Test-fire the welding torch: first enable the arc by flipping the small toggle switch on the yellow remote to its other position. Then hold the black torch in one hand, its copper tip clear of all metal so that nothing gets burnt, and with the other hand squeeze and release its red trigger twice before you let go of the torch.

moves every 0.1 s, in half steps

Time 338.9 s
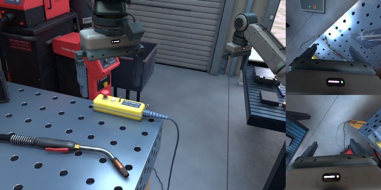C531 R606612498500600500411500454110e645591424 L486567368500600500411500453110e501457296

R504498498 L504496498
R502500499 L504500498
R502508499e499508503 L504508498e502510508
R502520499e499520503 L504520498e502522508
R504534498e499534503 L504534498e502536508
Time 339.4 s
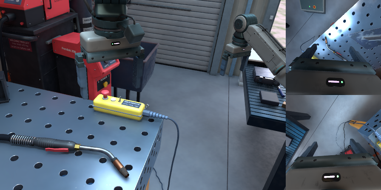C531 R606614498500600500411500454110e645593424 L487568368500600500411500453110e501458297

R502546499e499544503 L502544499e500546509
R502558499e500552500 L502556499e499554512
R502562499e500556500 L504562498e497558513
R504562498e500556500 L504562498e499558512
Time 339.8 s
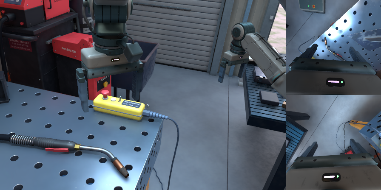C531 R606623498500600500411500454110e645601424 L486577368500600500411500453110e500467297

R504556498e501554502 L504558498e500556509
R504554498e501554502 L504554498e500554509
R504552498e499552503 L504552498e502554508
R504554498e499552503 L504552498e502554508
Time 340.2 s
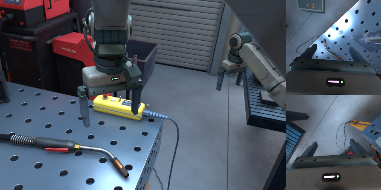C531 R606633498500600500411500453110e646611423 L486587368500600500411500453110e500476297

R504552498e499552503 L504550498e502554508
R502552499e499552503 L504550498e502554508
R502552499e499552503 L504552498e502554508
R502552499e499552503 L504552498e502554508
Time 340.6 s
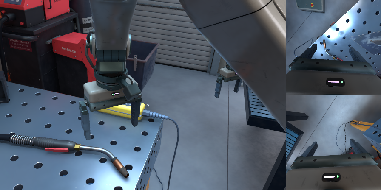C531 R606641498500600500411500454110e645620423 L487595368500600500411500453110e500486297

R504552498e499552503 L504552498e502554508
R504554498e499552503 L504552498e500554509
R504552498e499552503 L504550498e502552508
R502552499e499550503 L504550498e501552506
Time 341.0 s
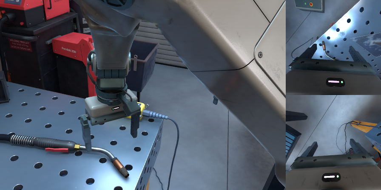C531 R606650498500600500411500453110e646629423 L487605368500600500411500453110e500495297

R502550499e499550503 L504550498e501552506
R502550499e499550503 L502550499e501552506
R502548499e499550503 L502548499e501552506
R502542499e498548505 L502542499e504550504
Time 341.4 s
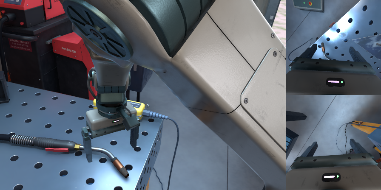C531 R606660498500600500411500454110e645638423 L487615368500600500411500453110e500504297

R502530499e498540505 L504530498e505540502
R504518498 L504516498
hold
hold
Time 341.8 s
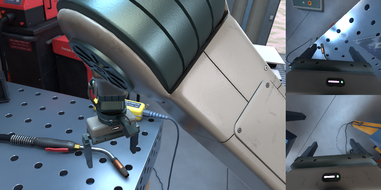C531 R606665498500600500411500453110e645644424 L487619368500600500411500454110e501509297

hold
hold
R495498503502498504475 L499498498503504501500
R487496504504494507500 L498498496507508501500
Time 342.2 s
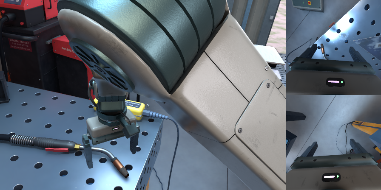C531 R606665498500600500412500453110e645644424 L487619368500600500411500454110e501509296

R470490506504488512500 L495496494512514501500
R455484504503482516500 L490494489516520501500
R439476503502476521500 L486494489523526502500
R427470500499470525500 L481494489528530502500
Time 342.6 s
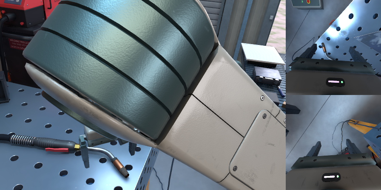C531 R600663499493600501415495447085e643642424 L485618367500600507408503462110e497515286

R421462494495466527500 L482494491529534504500
R420456486494462528500 L481492494529534506500
R423452480491462527500 L484492499530534507500
R426448476491462527500 L484494503531534509500
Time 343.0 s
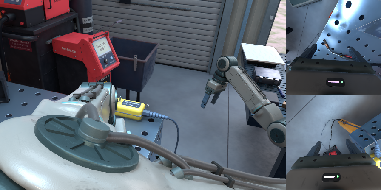C531 R585657498477597494431480430085e639636427 L481618366501597526402506483110e490533267

R427444474491462527500 L483496506530534512500
R428442471492462529500 L482496509529532513500
R429440468493462530500 L483496515527530514500
R432440466493464530500 L487498520522526514500e482690482
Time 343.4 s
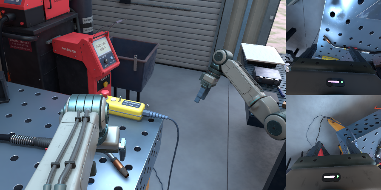C531 R573648493465592483452467419085e635629429 L478617368501591541400500503110e484563255

R434436466494464529500 L489498523520524514500e487664506
R435436463494464529500 L490498529519524515500e493644521
R437434462494464532500 L489498537517526516500
R436430460494466532500 L487498546516528519500
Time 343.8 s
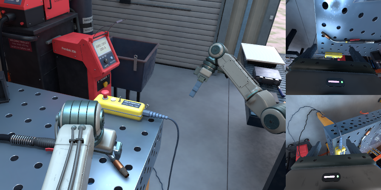C531 R561637487454584471477458412085e631623431 L475617373501586551402491517110e483588256

R437432458494466534500 L487500560515532522500
R437430458496468533500 L485500574512534525500
R446436462495472531500 L485500592509534527500
R455442467495476527500 L488498606505534529500
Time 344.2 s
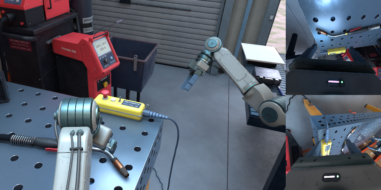C531 R551626480446574459502453412085e627617431 L472617384500582557409476534110e484618276

R467456474497482521500 L492498620501536529500
R478468482499486516500 L494498628496536529500
R489480487 L498500632494534528500
L501502633490534529500
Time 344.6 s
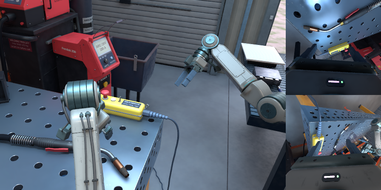C531 R545621477443568453515453413085e625613431 L469618404499582557423463552110e492636312

L505504633486532529500
L508506630483532529500
L513510625480532528500
L513512621478532528500
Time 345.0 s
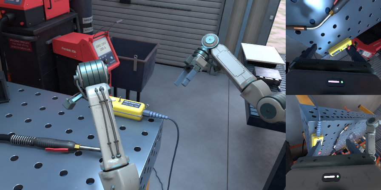C531 R545620476443567453515453413085e625613431 L470619427497587550441458569110e504635344

L514514614478532528500
L515516607477532529500
L517518598477532529500
L519518593476532528500
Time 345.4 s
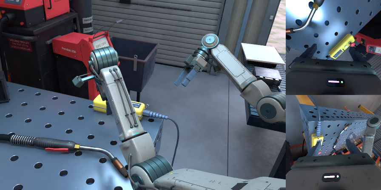C531 R545620476443567453515453413085e625614431 L471622443492591540459460582110e515628364

L520520586476530528500
L520520582476532528500
L519522575476532528500
L520524573477532527500
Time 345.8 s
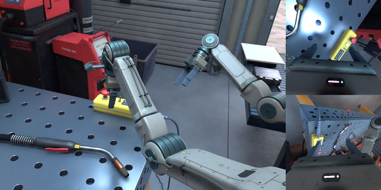C531 R545620476443567453515453413085e625614431 L475626460484595528484470594110e524619377

L520526568477534525500
L520526564478534524500
L518526560479534526500
L519526557481534525500
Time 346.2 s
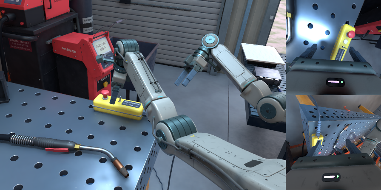C531 R545620476443567453515453413085e625614431 L478631471475595519506482598110e531609385

L520522550483532524500
L518518540486528520500
L513514527490522516500
L511510517495516512500
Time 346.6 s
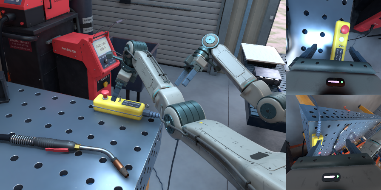C531 R545620476443567453515453413085e625614431 L481634480467593515524493597110e536600390

hold
L503500501499504503500
hold
hold
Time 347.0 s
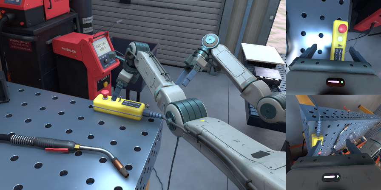C531 R545620476443567453515453413085e625614431 L482635481465593515528495596110e537599390

L502498495
hold
hold
hold
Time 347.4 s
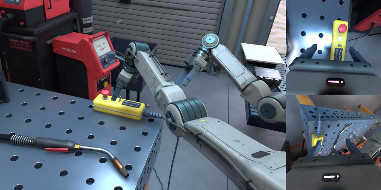C531 R545620476443567453515453413085e625614431 L481635481465593515528495596110e537599390

R503496496 L503496492
R504494496 L505494491
hold
R503496496
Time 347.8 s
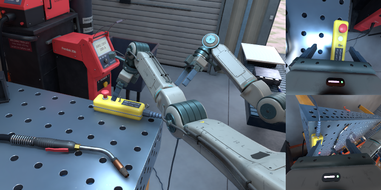C531 R546620476443567453515453413085e625614431 L482635480465593515528495596110e537600390

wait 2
L500504496
L498512496
L496526497501502502500
L496536496
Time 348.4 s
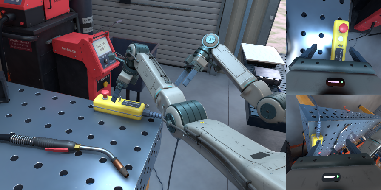C531 R546620476443567453515453413085e625614431 L481637481465592515528495596110e537601390

L496546496
L495552494
L496548491
L496540487
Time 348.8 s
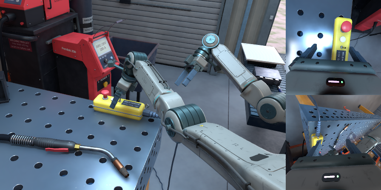C531 R546620476443567453515453413085e625614431 L480646480465592515529495596110e537604389

L498528483
L497518479
L498508479
L497502477
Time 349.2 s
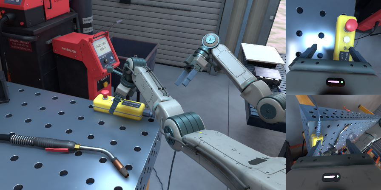C531 R546620476443567453515453413085e625614431 L479650478465592516529495595110e536610387

L497500481
L497498486
hold
L501496493
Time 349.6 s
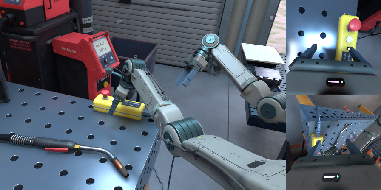C531 R546620476443567453515453413085e625614431 L479650476465592516529495595110e536613386

hold
hold
hold
L503490496
L503480496
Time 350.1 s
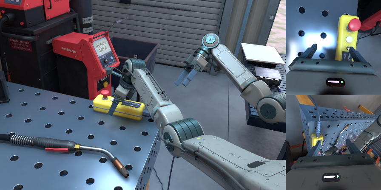C531 R546620476443567453515453413085e625614431 L479650476465592516529495596110e536613386

L500464496
L497452495500500500470
L485450487
L471454477499498503500
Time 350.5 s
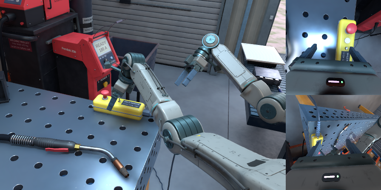C531 R546620476443567453515453413085e625614431 L477643475465592515529495596110e536611386

L448472459500496504500
L430488443500494504500
L416506430500492504500
L407516423498492505500
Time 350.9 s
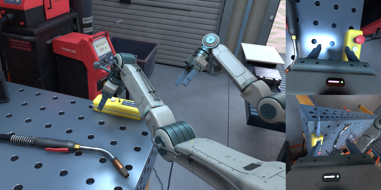C531 R546620476443567453515453413085e625614431 L466641466462591514526496597080e530614382

L404522418499492507500
L402522419499492507500
L401522417499492507500
L400522420499492507500
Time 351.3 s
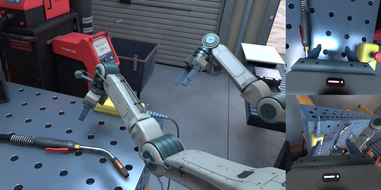C531 R546620476443567453515453413085e625614431 L449646453458590512522498598080e522620374

L401524417499492507500
L402524419499492507500
L402522419499492507500
L405522420499492507500
